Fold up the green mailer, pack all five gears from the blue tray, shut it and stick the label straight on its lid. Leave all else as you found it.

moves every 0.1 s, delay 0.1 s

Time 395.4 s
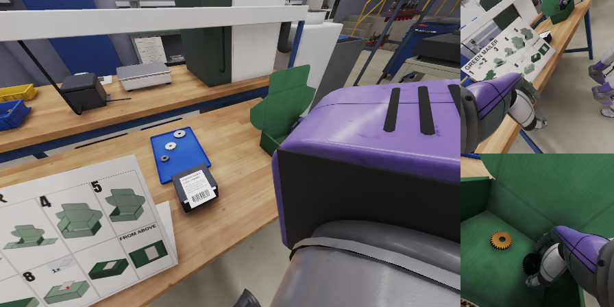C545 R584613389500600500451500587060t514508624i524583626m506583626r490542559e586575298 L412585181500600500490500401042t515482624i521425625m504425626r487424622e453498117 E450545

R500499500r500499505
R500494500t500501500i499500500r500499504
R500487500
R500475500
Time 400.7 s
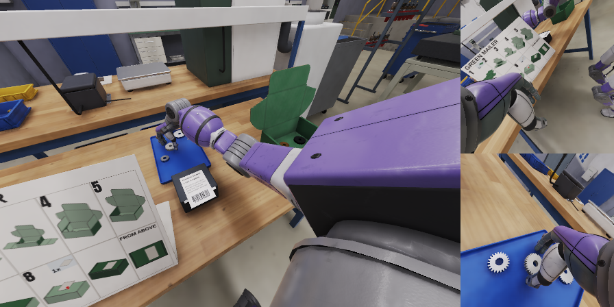C545 R432614377500600500413500550060t515509624i523585626m506585625r490540566e510572319 L412585181500600500490500401042t515482624i521425625m504425626r487424622e453498117 E450545

hold
Ri500501500
Rt500505500i500496500m500495500
hold
hold
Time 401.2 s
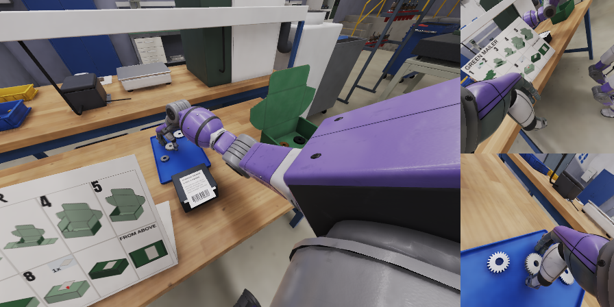C545 R432614377500600500413499550058t515509624i523583626m506581625r490540566e510572319 L412585181500600500490500401042t515482624i521425625m504425626r487424622e453498117 E450545

Ri500496500m500497500
Rt500505500i500495500m500495500
hold
Rt500505500i500495500
Rt500505500i500495500
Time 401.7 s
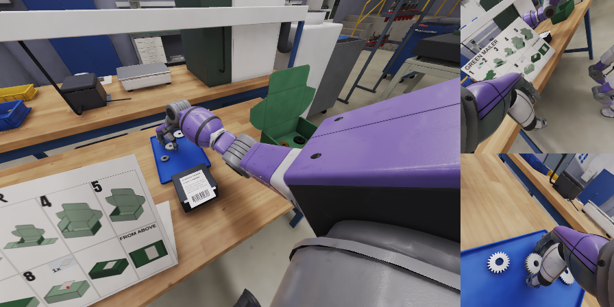C545 R432614377499600500413499550052t515511624i524580626m506576625r490540566e510572319 L412585181500600500490500401042t515482624i521425625m504425626r487424622e453498117 E450545

Rt500510500i500490500m501495500
Rt500512500i500495500
Ri500494500m500496500
Rt501503499i500498499m500498499
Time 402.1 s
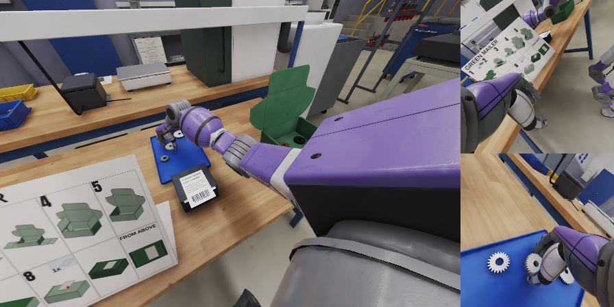C545 R432614377500600500413500550044t515515625i524574626m507574626r490540566e510572319 L412585181500600500490500401042t515482624i521425625m504425626r487424622e453498117 E450545

Rt501507499i500497499m500496499r500500498
Rt501510498i500497499m500494498r500500497
R501504500t501511499r500500497
R501501500t501511499m499494499r500500497
R500498500t501511499i499497500m499493499r500500497
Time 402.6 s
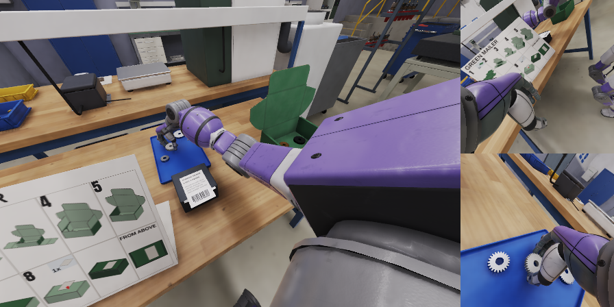C545 R432614377500600500413500550043t515515624i524573625m506574625r490540562e510572319 L412585181500600500490500401042t515482624i521425625m504425626r487424622e453498117 E450545

R500495500
R500490500t500510499r500500497
R500485500
R500486500r500501497
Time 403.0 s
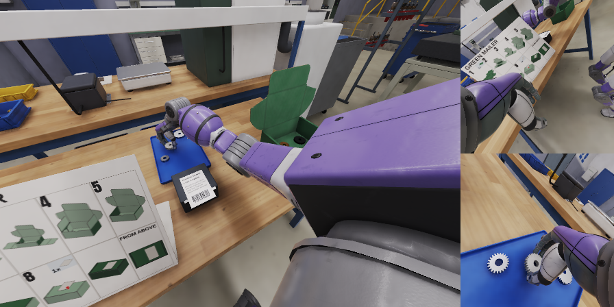C545 R432610377500600500413500550042t515515624i523573625m506573625r490540559e511571320 L412585181500600500490500401042t515482624i521425625m504425626r487424622e453498117 E450545

R500493500
hold
Rt499511499r500501498
hold
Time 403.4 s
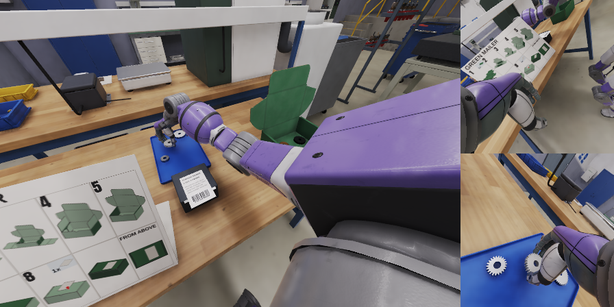C545 R432608377500600500413500550042t515516624i523573625m506573626r490542556e511571320 L412585181500600500490500401042t515482624i521425625m504425626r487424622e453498117 E450545

hold
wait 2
R500499499
hold
R501500500
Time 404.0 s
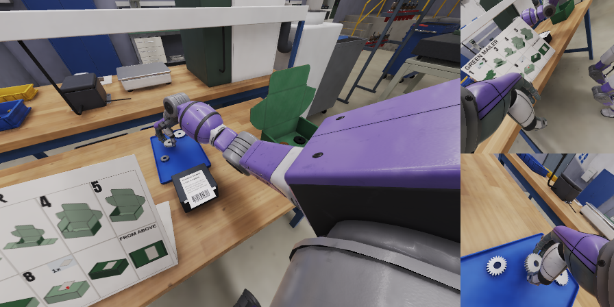C545 R432608377500600500413500550042t515516624i523573625m506573626r490542556e511571320 L412585181500600500490500401042t515482624i521425625m504425626r487424622e453498117 E450545

hold
R500499500
R500491500t499510499i500497500r500501500
R502482499500501500500
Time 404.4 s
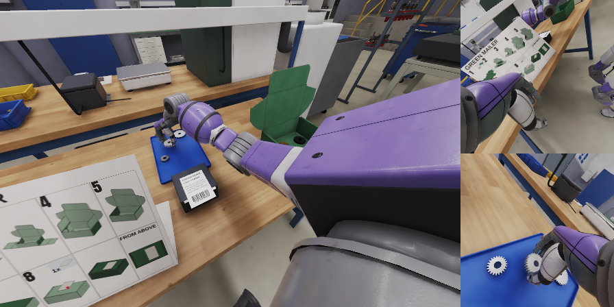C545 R433608377500600500413500550042t515516624i523573625m506573626r490542556e511570320 L412585181500600500490500401042t515482624i521425625m504425626r487424622e453498117 E450545

R515483495500504500500
R529490490500507500500
R542495486500510500500
R549496484499512500500
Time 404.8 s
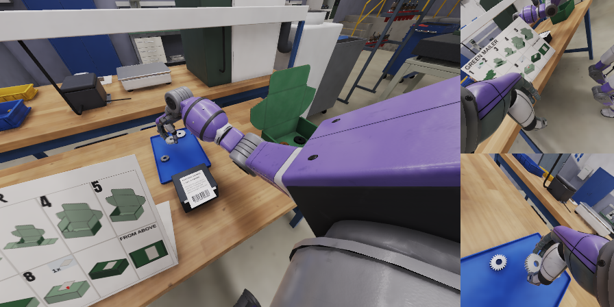C545 R443601373500600501418499558042t514515624i523572626m506573626r490543556e522576320 L412585181500600500490500401042t515482624i521425625m504425626r487424622e453498117 E450545

R550497483499512499500
R551496482499513499500
R552496483499513500500
R551496484499512500500
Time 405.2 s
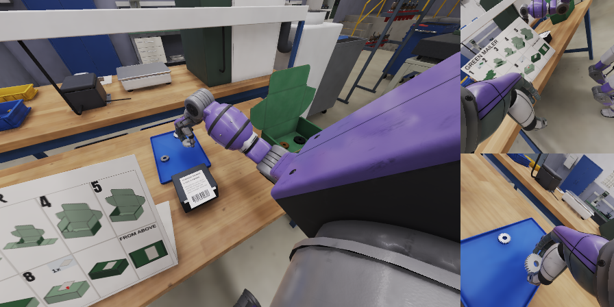C545 R465599366499600501430499572042t514515624i523572626m506573626r490543556e542582316 L412585181500600500490500401042t515482624i521425625m504425626r487424622e453498117 E450545

R552495484499511499500
R552494485499511499500
R551494486499511499500e537504482
R552494487499511499500
